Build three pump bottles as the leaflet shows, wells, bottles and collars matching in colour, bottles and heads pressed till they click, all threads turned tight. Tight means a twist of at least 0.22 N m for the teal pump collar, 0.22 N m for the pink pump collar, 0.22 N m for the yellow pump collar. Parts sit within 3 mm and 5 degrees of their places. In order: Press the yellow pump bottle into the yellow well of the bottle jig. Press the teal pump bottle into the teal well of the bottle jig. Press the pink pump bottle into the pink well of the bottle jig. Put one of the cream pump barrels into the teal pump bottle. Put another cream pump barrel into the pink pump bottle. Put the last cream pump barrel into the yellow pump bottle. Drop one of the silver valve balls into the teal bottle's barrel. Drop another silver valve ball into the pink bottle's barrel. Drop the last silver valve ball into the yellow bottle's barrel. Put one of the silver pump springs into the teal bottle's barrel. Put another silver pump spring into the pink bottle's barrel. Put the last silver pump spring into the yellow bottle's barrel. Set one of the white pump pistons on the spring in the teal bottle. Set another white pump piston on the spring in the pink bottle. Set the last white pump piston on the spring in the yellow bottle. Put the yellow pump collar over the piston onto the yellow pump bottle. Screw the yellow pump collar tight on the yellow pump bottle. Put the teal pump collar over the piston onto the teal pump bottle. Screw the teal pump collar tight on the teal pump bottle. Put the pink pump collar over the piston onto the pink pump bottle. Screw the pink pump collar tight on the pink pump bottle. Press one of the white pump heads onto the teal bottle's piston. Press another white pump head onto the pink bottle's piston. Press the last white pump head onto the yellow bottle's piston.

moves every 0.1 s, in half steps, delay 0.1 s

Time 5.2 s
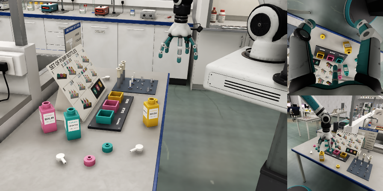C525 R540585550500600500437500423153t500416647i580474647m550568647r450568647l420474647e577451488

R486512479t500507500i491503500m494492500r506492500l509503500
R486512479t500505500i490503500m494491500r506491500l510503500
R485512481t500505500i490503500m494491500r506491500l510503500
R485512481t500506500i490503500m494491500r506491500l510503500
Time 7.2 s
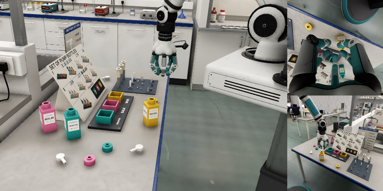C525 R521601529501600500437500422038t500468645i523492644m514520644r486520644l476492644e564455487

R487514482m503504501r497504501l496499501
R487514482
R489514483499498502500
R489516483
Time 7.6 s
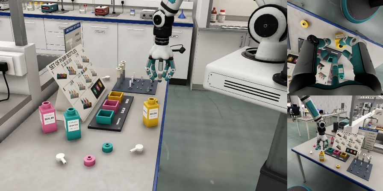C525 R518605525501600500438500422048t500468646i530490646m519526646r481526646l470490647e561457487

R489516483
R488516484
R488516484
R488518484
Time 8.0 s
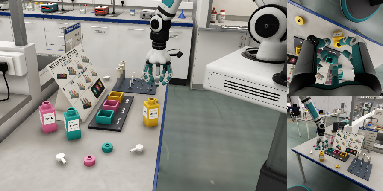C525 R515609521500600500438500421048t500468646i530490646m519526646r481526646l470490647e557459487

R490518485
R490518485
R491520486
R493522487
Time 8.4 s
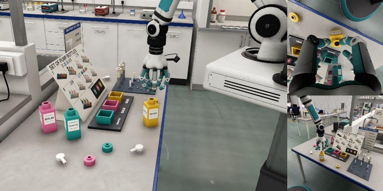C525 R512613517500600500438500421048t500468646i530490646m519526646r481526646l470490647e553461488

R494522490
R495524493
R497524496
R501514498
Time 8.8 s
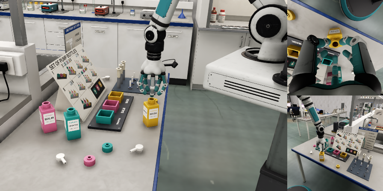C525 R510618515500600500438500421048t500468646i530490646m519526646r481526646l470490647e549465489

hold
hold
hold
hold
R504498500
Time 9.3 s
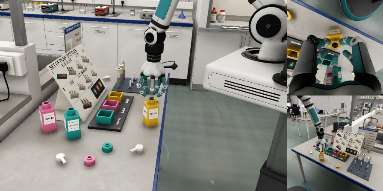C525 R510620515500600500438500422048t500468646i530490646m519526646r481526646l470490647e548466489

hold
R504496500
hold
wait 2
R504518502
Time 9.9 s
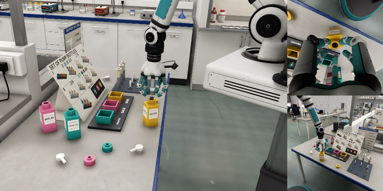C525 R510620515500600500438500422048t500468646i530490646m519526646r481526646l470490647e548466489

R504538502502498501500
R502542501
R500534500
R503518499
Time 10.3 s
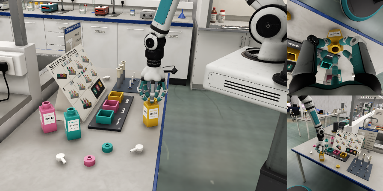C525 R510625515500600500439500421048t500468646i530490646m519526646r481526646l470490647e544470492

hold
hold
R502498501t500501500i499500500m499499500r501499500l502500500
Rt500505500i496501500m497496500r503496500l505502500
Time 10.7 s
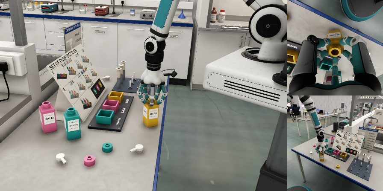C525 R510629515500600500439500421048t500468646i530490646m519526646r481526646l470490647e543472493

Rt500508500i492503500m495493500r505493500l508503500
Rt500510500i490503500m494492500r506492500l510503500
Rt500510500i490504500m494492500r506492500l505502500
Rt500504500i495502500m497496500r503496500l506502500
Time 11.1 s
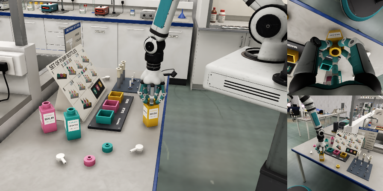C525 R510629515500600500439500421033t500476646i524492647m514520647r485520647l477493647e543472493

Rt500500499i498501499m499498499r501498499l503501499
Rt500512493i482506489m489485489r512484489l519506489
Rt500523486i469510477m481474477r520473477l532510477
Rt500528481i462513468m477468469r524468468l538512468
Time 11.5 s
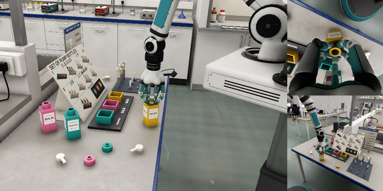C525 R510629515500600500439500421026t500479646i520493646m512517646r487517646l480494647e543472493

Rt500529479i461514466m476467466r525467465l540512465
Rt500529479i461514466m476466466r526467465l540512465
Rm475466465l540511465
Ri461515466
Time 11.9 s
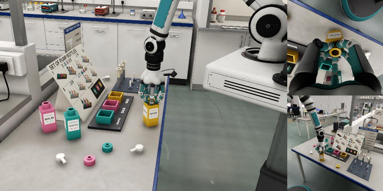C525 R510629515500600500439500421024t500481645i519492645m512516646r487516646l481495646e543472493

hold
R502494501500502500500
R499472506499504502500
R492448514499508502500
R477442538497512501500l541510465
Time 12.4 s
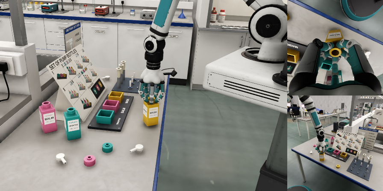C525 R510627516499600500438500422024t500481645i519493645m512516646r487516646l481495646e544471492

R460446562495516502500
R449458577495520502500
R446468582496520503500
R446474582496520503500
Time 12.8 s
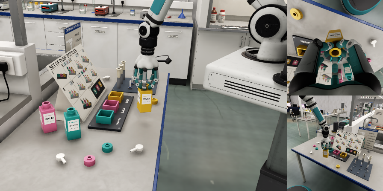C525 R501615528498600497428497430024t500481645i519493645m512516646r487516646l481495646e548469494

R446478584498520504500
R444482583498520504500i462516466r527467465l541509465
R444484583498520504500
R444486583497520505500
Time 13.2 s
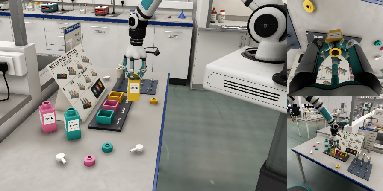C525 R488611546496600495419494442024t500481645i519493645m512517646r487516646l481495646e545476501

R444492583497520505500
R443502581498520504500
R446512575498518504500
R460524553500514504500
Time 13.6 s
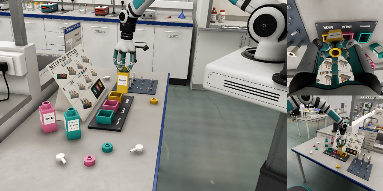C525 R474610565493600494411491456024t500481645i519493645m512517646r487516646l481495646e540490510

R475532530500512504500
R490520510
hold
R503496499
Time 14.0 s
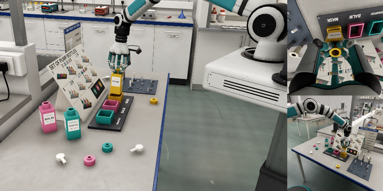C525 R468615573491599493408489464024t500481645i519493645m512517646r487516646l481495646e537503514

hold
R502500501
R500506500502498501500
R501512498i462517466r527467464l541508465
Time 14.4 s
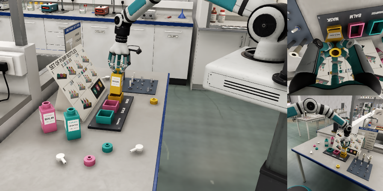C525 R468615573490599493408489464024t500481645i519493645m512517646r487516646l481495646e537503514

R502512496
R503510499
R505504503
R509500505
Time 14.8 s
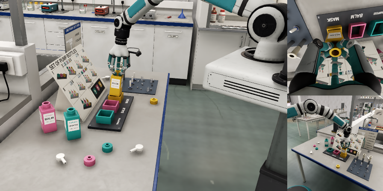C525 R467618573490599494408489463024t500481645i519493645m512517646r487516646l481494646e537505514

R509498505
hold
R499504497505500496500r528468464
R493510492509500491500
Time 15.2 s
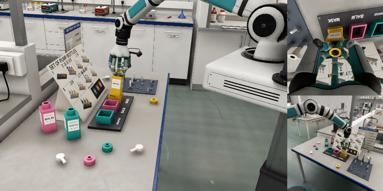C525 R468619573490599494408488463024t500481645i519493645m512517645r487516646l481494646e537505515

R486512488511500488500
R484510487511500488500
R490506493
hold
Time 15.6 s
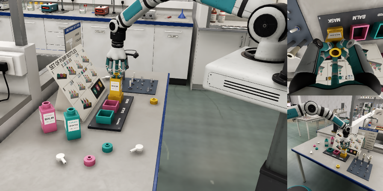C525 R465621571498600500408498462024t500481645i519493645m512517645r487516646l481494646e533508512

hold
hold
R501504498
R501510498
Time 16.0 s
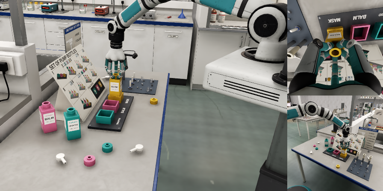C525 R465622571498600501408499462024t500481645i519493645m512517645r488516646l481494646e533508512

R503518499
R503524499
R503524499
R502520501
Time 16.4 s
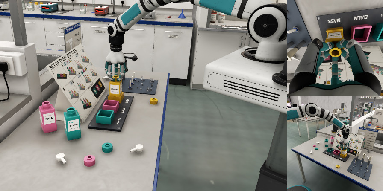C525 R465626571499600501408499462024t500481645i519493645m512517645r487516646l481494646e532511512

R503524499
R503528499t500529479i461513466r525466464l540512464
hold
hold
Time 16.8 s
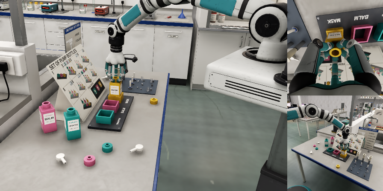C525 R465626571498600501408499462024t500481645i519493645m512517645r488516646l481494645e532513512

R502516501
R502506501
R502498501
R502494501
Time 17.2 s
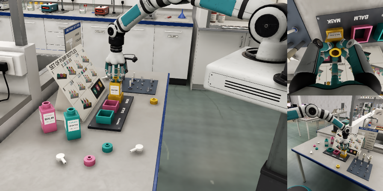C525 R465626571498600501408499462024t500481645i519493645m512517645r487516646l481495645e532512512

hold
hold
R502496501
R502500501500500500500t500523486i468512477m480472476r521473476l533509476
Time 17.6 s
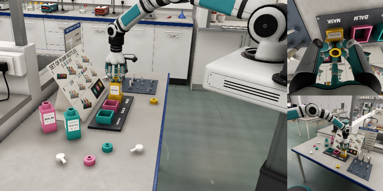C525 R465626571498600501408499462024t500481645i519493645m512517645r487516646l481495645e532511512

Rt500508496i488504494m492489494r508490494l513504494
Rt500499500i499500500m500500501r500500501l500500501
Ri500500499m500501500r499500500l500500499
R502502501t500500499i500500499r500500499l500500499
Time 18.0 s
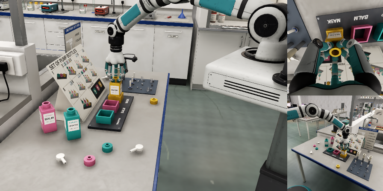C525 R465626571499600501408499462026t500480645i520492646m512517646r487517646l481495646e532512512

Rt500500499m500500499r500500499l500500499
Rt500498499i501500499m501502499r498502499l498500499
Rt500493500i506499500m504507500r495507500l492497500
Rt500490501i508498501m505508500r495508500l490496500
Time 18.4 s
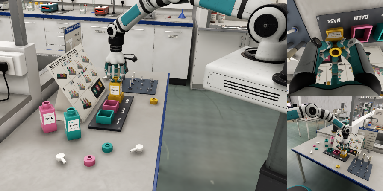C525 R465626571499600501408499462031t500477645i522491645m514519645r485518646l478494645e532512512

Rt500493502i509498502m505509501r497506501l492497501
Rt500498501i509499502m505507501
Ri509499502m502503501l499500501
Ri508499502m500499500
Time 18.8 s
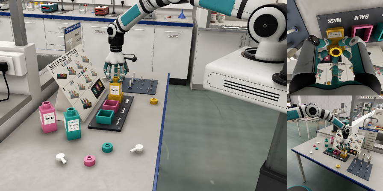C525 R465626571499600501408499462048t500469646i528491645m520528646r482525646l470491646e532512512

R504500497i507499502m498497500l501500500
hold
Ri504499502
R503494499t500499500i500500501m500500501l499500500
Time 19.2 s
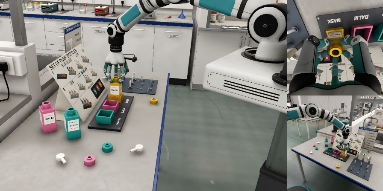C525 R465626571499600501408499462047t500469646i533490647m518526646r482525646l470491647e532512512

R503472499
R501446494i498500500
R491436470i497500499
R480440444
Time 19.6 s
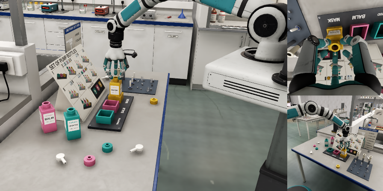C525 R464619570498600501408499462047t500468646i532490647m519526647r482525646l469490647e533507511

R468456424
R463472409498502499500
R459486403
R459490403
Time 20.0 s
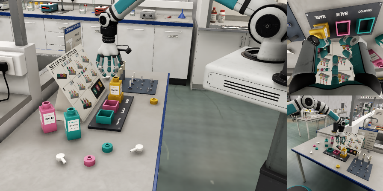C525 R457611552499600501407499463047t500468646i531490647m519526647r482525646l469490647e531497503

R459494403500500500500
R459496403500502500500
R460500401
R459498403
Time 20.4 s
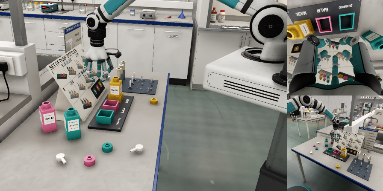C525 R447610530499600501407500464047t500468646i531490647m519526647r482525646l469490647e526493492

R459498403
R459500403
R461504404
R461508404498502499500
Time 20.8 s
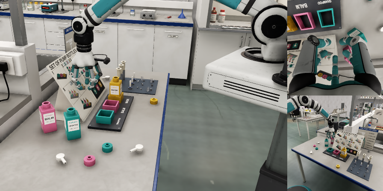C525 R437611508499600501407500464047t500468646i531490647m519526647r482525646l469490647e521493481

R462516407
R462524414
R474536438
R488540464
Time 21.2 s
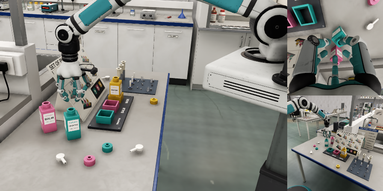C525 R429616488500600501407500465047t500468646i531490647m519526647r482525646l469490647e516499472

R497524485
hold
hold
R504498502
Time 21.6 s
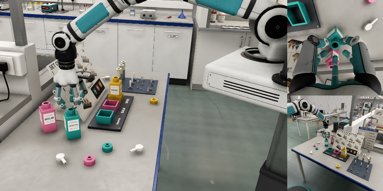C525 R427620485500600501406500465047t500468646i531490647m519526647r482525646l469490647e514504469

R504502502
R504516500499502502500
R504530500
R504536500
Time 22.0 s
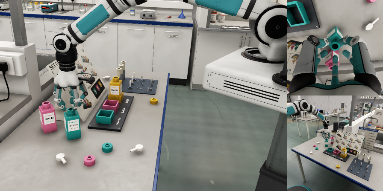C525 R428623485499600500406499465047t500468646i531490647m519526647r482525646l469490647e514505470

R502532501
R502518501
hold
hold
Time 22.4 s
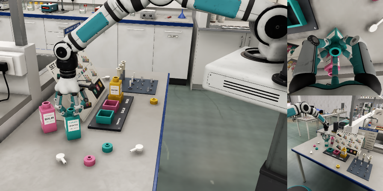C525 R427629485499600500406499465047t500468646i531490647m519526647r482525646l469490647e512510470

Rt500501500i499501500m498498499r501499500l502500500
Rt500505500i495502500m496495499r503496500l505501500
Rt500508500i492503500m495492500r505493500l508502500
Rt500510500i490503500m494491500r506492500l510503500
Ri490503500m497496500l510503500
